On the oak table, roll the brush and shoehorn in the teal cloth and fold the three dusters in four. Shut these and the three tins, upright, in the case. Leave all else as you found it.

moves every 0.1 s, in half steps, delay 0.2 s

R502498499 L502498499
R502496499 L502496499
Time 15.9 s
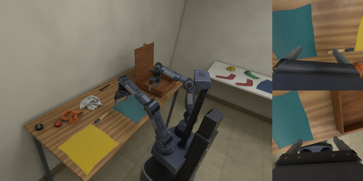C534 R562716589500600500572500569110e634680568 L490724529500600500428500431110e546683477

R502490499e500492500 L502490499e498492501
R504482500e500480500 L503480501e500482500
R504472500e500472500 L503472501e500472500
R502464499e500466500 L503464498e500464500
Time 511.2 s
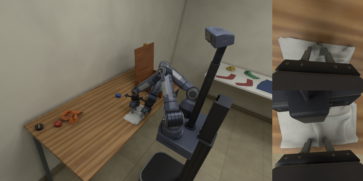C534 R538755532477597513549500587040e575655585 L519756543502600499549500587041e565638522

R500504500500500500490 L501506497500500500490
hold
R500504500 L501504497
hold
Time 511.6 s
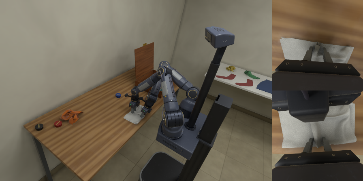C534 R538755532477597513548500587030e575655585 L518756543502600499549500587031e564638522

R500504500500502500490 L501504497500500500490
hold
R500504500500500500497 L502506499500500500497
hold
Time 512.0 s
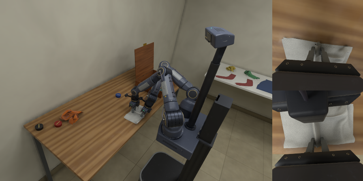C534 R538755532477597513549500587021e575655585 L518756543502600500549500587021e564638522

R500504500500500500492 L501504497500500500491
hold
R500504500 L501506497
hold
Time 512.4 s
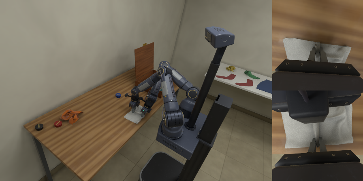C534 R538755532477597512549500587011e575655585 L518756544501600500549500587013e564638522

R500504500500500500495 L501506497499500498493
R498506501500500500495 L499504498499500498493
R500504500
L503508501500500500500
L502504499
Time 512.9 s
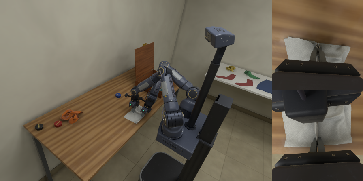C534 R538755533477597512549500587004e575655585 L518755543502600499549500587005e564638522

R500504500 L502504499
hold
hold
hold
L502506499
R500506500
hold
R500504500
L502504499
hold
hold
L502506499
hold
L502504499
hold
hold
L502506499
hold
hold
R500506500 L502504499
hold
R500504500
L502506499
hold
hold
L502504499
hold
hold
L502506499
hold
hold
L502504499
hold
hold
L502506499
hold
hold
L502504499
R500506500
hold
R500504500 L502506499
hold
hold
L502504499
hold
hold
L502506499
hold
hold
L502504499
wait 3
R500502500 L502502499
R500500500 L502500499
R500498500 L502498499
R502492499 L502492499
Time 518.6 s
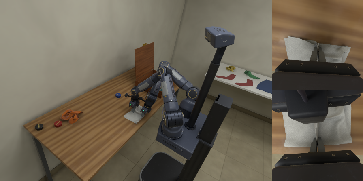C534 R538755533477597512549500587004e575655585 L518756543502600499549500587005e564638522

R502484499 L502484499
R502478499 L502478499
R502476499 L502476499
R501472497 L501472497
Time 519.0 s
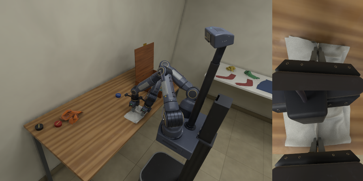C534 R537753533477597512549500587004e577653586 L518753544502600499549500587005e566636521

R501466497 L499464498
R501462497 L499460498
R500460500 L500460500
R500460500 L500460500
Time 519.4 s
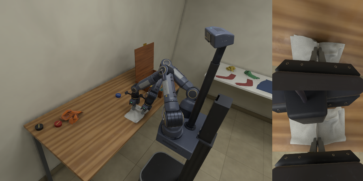C534 R537748533477597512549500587004e578650586 L518748544502600499549500587005e567634519

R502462499e516484504 L500462500
R502460499e516484504 L500460500
R502462499e515482503 L499460498
R499460498e516478500 L500460500
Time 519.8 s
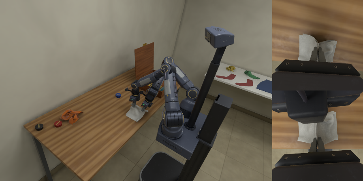C534 R537739533477597512549500587004e582644586 L518740544502600499549500587005e570630517

R499462498e514482501 L500460500
R500460500e516482500 L500460500
R502462499e516484500 L500462500
R501462497e516484500 L499462498
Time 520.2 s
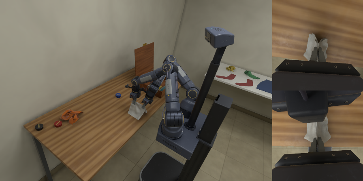C534 R537730533477597512549500587004e587639586 L517730544502600499549500587005e572625513

R502462499e514484501 L499462498e512492493
R502476499 L500476500e509498499
R502492499 L502492499e504502502
hold
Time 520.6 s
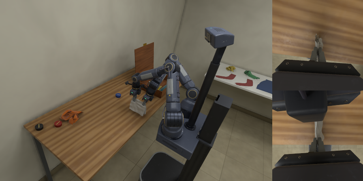C534 R537723533477597512549500587004e589636586 L517723544502600499549500587005e574623511

hold
hold
hold
R501500497
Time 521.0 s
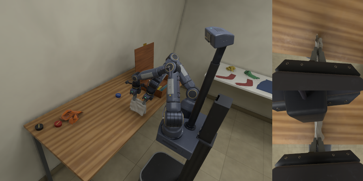C534 R537722533477597512549500587004e590636586 L517722544502600499549500587005e575623511

hold
hold
hold
hold
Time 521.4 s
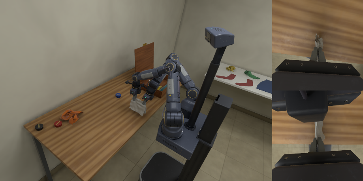C534 R537722533477597512549500587004e590636586 L517722544502600499549500587005e575623511

hold
hold
hold
hold
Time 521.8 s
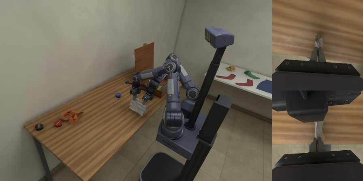C534 R537722533477597512549500587004e590636586 L517722544502600499549500587005e575623511

hold
hold
hold
B501499500
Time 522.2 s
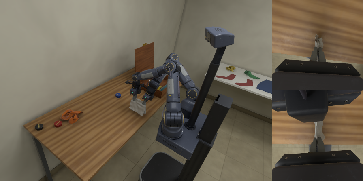C534 R537722533477597512549500587004e590636586 L517722544502600499549500587005e575623511

B504492500
B508482500
B513470500
B518460500
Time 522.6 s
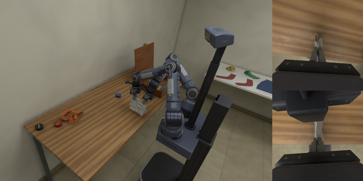C534 R537722535477597513549500587004e590636588 L517722546502600499549499587005e575623513

B522451500
B525445499
B526443499
R502498496 B527441499
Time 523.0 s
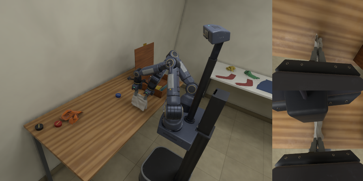C534 R541722555477597512549500587004e593636605 L521722566502600499549500587005e578623530

B527441500
B525444500
B523449500
B518459499
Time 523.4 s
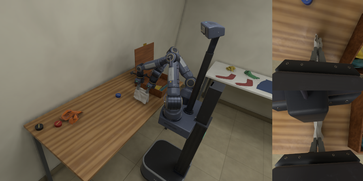C534 R546722582477597512549500587004e598636631 L526722593502600499549500587005e583623556

R499498491 B515468499
B509480500
B504491500
hold
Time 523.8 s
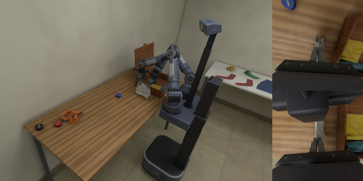C534 R550722601477597512549501587004e602636653 L530722612502600499549500587005e587623578

hold
hold
hold
hold
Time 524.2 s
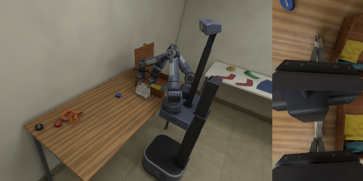C534 R550722600477597513549500587004e602636654 L530722612502600499549500587005e587623579

hold
hold
hold
hold
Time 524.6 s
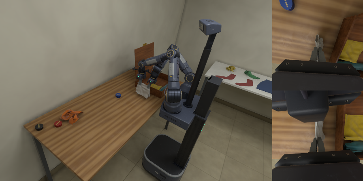C534 R550722601477597512549500587004e602636654 L530722612502600499549500587005e587623579

hold
hold
R502482503500492500500 L499482498500492500500
R502466511500484500500 L496466498500484500500
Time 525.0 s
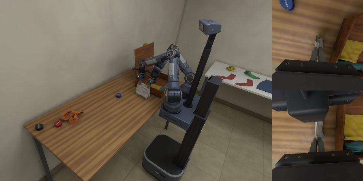C534 R550722601477597512549500587004e602636654 L530722612502600499549500587005e587623579

R502458515500480500500 L496458498500480500500
R502458515500478500500 L496458498500478500500e502488487
R501458513500478500500 L495458499500478500500e498486485
R502460511500480500500 L496458498500480500500e496484481
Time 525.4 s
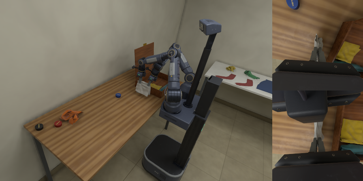C534 R550715603476597510539501592004e607634656 L529716612502600499539500592005e588622578

R503460512500480500500 L495460496500480500500
R502460515500480500500 L496460500501478502500e510498497
R504468523500476500500 L501470506500476500500e515506510
R507480533502474499500 L507480512500474500500
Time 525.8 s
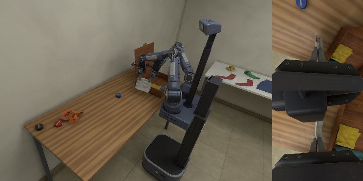C534 R550706607474597505522501597004e616631660 L527706612502600500522500598005e589618574

R507486540502472499500e536514530 L507484517500472500500
R506486538500472500500e536520530 L509486516500472500500
R506484538500472500500e536520530 L509486516500472500500
R508484537501472502500 L509484516500472500500
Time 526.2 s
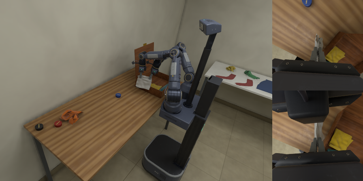C534 R551702615474597500502501600004e624634666 L529703615502600500502500600005e592620576

R508486537500472500500 L509484516500472500500
R508486537500472500500 L509486516500472500500
R508486537500472500500 L508486514500472500500
R506486538500472500500 L509486516500472500500
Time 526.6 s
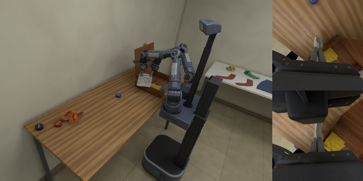C534 R552699622474597495484501599004e630636670 L530700619502600500484500599005e594622578

R505490541502474499500 L510490522500474500500
R506494543502476499500e519528521 L512494525500476500500
R506496545500476500500 L513496527500476500500
R504496546500476500500 L516496528500476500500
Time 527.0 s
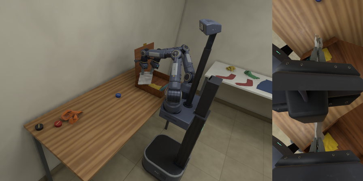C534 R554697632476597490463501593004e637642675 L533698624501600500463500593005e596625581

R505496544503476501500 L514496529502476499500
R504496542503476501500 L514496529502476499500
R504498542500476500500 L513496527500476500500
R505496544500474500500 L515496526501474502500
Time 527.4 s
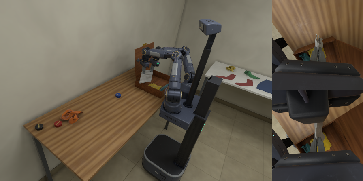C534 R555697642478597487449500586004e640645677 L535697630502600501448500586005e597627583

R506496545500476500500e505528513 L515498526500474500500
R505496544502478499500 L514496529502478499500
R507500547502480499500 L515498533500480500500
R509502548500482500500 L517500537500484500500
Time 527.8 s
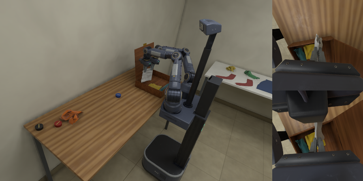C534 R556696651481596482434501575004e642650680 L539697636501600501434500575005e599631586

R511502547500486500500 L519502540500486500500
R511500547502486499500 L519502540502486499500
R508500546503486501500e504518507 L518502538502486499500
R509502548500486500500 L519502540500486500500
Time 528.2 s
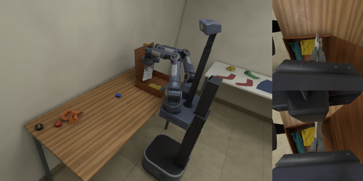C534 R558697664484597480424501565004e644654681 L543697646501600501424500565005e598636590

R510502550500488500500 L519502540500486500500
R510502545502488499500 L518502538501488502500
R508500525502492499500 L512500521503492501500
L505498504
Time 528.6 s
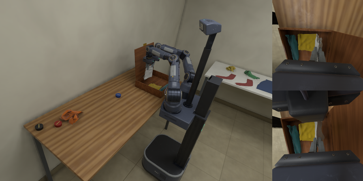C534 R560697673485596478419500559004e645657682 L546698654501600501419500558005e596640592

hold
L500498496500500500500
hold
hold
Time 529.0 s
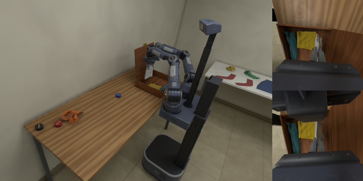C534 R560697675486597478418501557004e645657683 L547698656501600502417499556005e596641593

hold
R499496498
L500498496
hold
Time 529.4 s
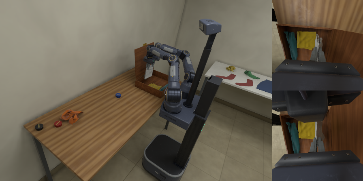C534 R560697675486597479418501557004e645657683 L547698656501600502417500556005e595642593

hold
hold
hold
hold
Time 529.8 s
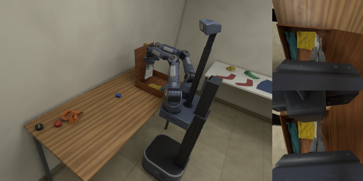C534 R560697675486597479418501557004e644657683 L547698656501600502417500556005e595641593

hold
hold
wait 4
R497518499 L497518499
R494540501501498502500e495526507 L492540502
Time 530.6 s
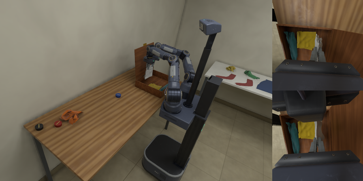C534 R560697675486597478418501557004e645657683 L547698656501600502417500556005e595641593

R492550502e496534509 L490550503
R492550502e495530507 L492548502500500500500
R492550502e497528506 L494548501
R492548502e490528506 L492548502
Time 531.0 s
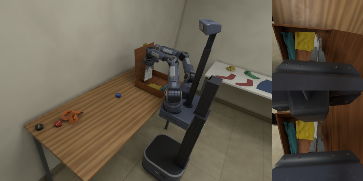C534 R559704676486597478417500556004e644661684 L546705657501600502417500556005e595645595

R492548502 L492550502
R492546502 L494548501
R499538498 L499538498
R506528494500500500500 L506528494
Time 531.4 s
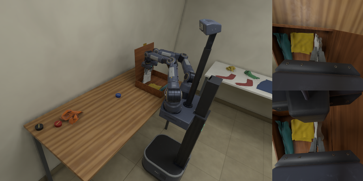C534 R557715677486597479417500556004e643667685 L544716658501600501417500556005e594650597

R509522492 L509520492500500500500
R509522492 L510520490
R514516487e511514503 L512516489
R519510484 L517510485
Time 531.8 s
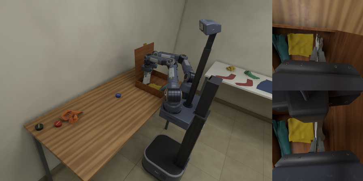C534 R557723677486597478417500556004e644670686 L544723658501600501417500556005e595652598

R523506484 L522506482
R521504485 L522506482
R520506483 L522506482
R520508483 L520508483
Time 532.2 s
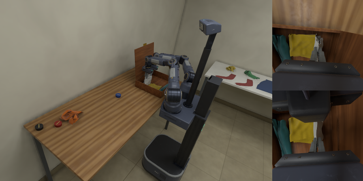C534 R561726675485597478417500556004e648672686 L548726656501600501417500556005e599652598

R523514484502500503500 L522512482502500503500
R525518483503500505500 L524518481503500505500
R524520481504500507500e535516500 L524520481504500507500
R522522482504500507500 L522522482504500507500
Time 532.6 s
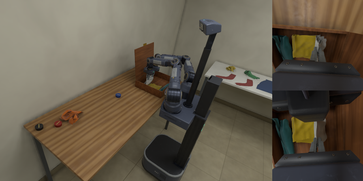C534 R566729671484596479417498556004e654672686 L553729652499600502417498556005e607650596

R522522482504500507500 L522522482504500507500
R522522482506500506500 L522522482504500507500
R524522481506500506500 L522524482505500509500
R524526481505500509500 L524526481507500508500
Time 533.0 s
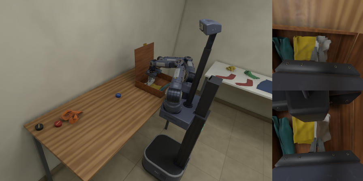C534 R570733668480596482417493556004e660674686 L557733649495600505417493556005e614650594

R525528483506500510500 L524526481508500509500
R523526484506500510500e535518493 L522526482506500510500
R522526482507500508500e536522495 L522528482505500509500
R521526485507500508500 L522526482505500509500
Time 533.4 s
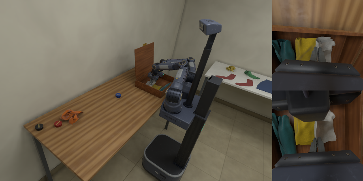C534 R575739665474595486418486556004e667676685 L562739646489599509418486555005e622651592

R520524486507500508500 L519522484505500509500
R516520488504500507500 L518520487506500506500
R515518489503500505500 L514518487505500504500
R513518490503500505500 L512518489503500505500
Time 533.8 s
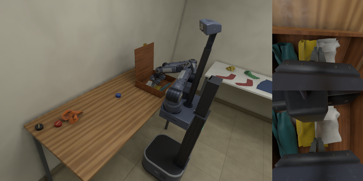C534 R580745662467594491419478555004e675680683 L567745643482597514419478555005e631654589

R508510491
L504502495501500502500
hold
hold
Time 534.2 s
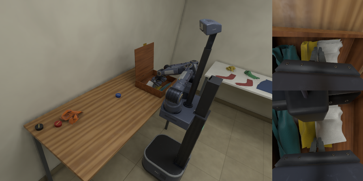C534 R582748660465593492420475554004e678681682 L569748641480597515420475554005e634655588

R506496494 L506496494
R511494491503500501500 L513494490
R515492489 L516494488
R513492490502500499505 L515494489503500501505
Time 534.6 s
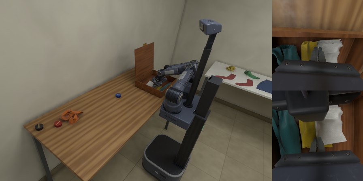C534 R583748660465593492420475554004e678681682 L570748641480597516420474554005e635655587

R509494492 L509496492
R506494494500500500514 L506496494500500500514
R506496494 L506496494
R506496494500500500524 L506496494500500500522
